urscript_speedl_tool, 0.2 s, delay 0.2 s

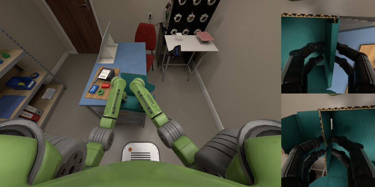R 45 688 354, 26 97 5, -95 24 17, 10, tips 18 -13 147, 18 13 147, -18 14 147, -18 -16 146. L -170 703 386, -13 99 9, -98 -15 14, 21, tips 19 19 147, 18 -18 147, -18 -19 147, -18 19 146. Base. Head 0 57. Camera 1575, 0 84 54, 100 0 0

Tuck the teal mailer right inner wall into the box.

speedl(in_tool([0.000, 0.000, 0.000, 0.00, 0.00, 0.00]), a=5) # right
rq_move(254) # right
set_thumb([0.000, 0.008, 0.000]) # right
set_index([0.000, -0.009, 0.000]) # right
set_middle([0.000, -0.014, 0.000]) # right
set_ring([0.000, 0.014, 0.000]) # right
speedl(in_tool([0.000, 0.000, 0.000, 0.00, 0.00, 0.00]), a=5) # left
rq_move(212) # left
set_thumb([0.000, 0.000, 0.000]) # left
set_index([0.000, 0.000, 0.000]) # left
set_middle([0.000, 0.000, 0.000]) # left
set_ring([0.000, 0.000, 0.000]) # left
set_base([0.000, 0.000, 0.00])
set_head([0.00, 0.00])
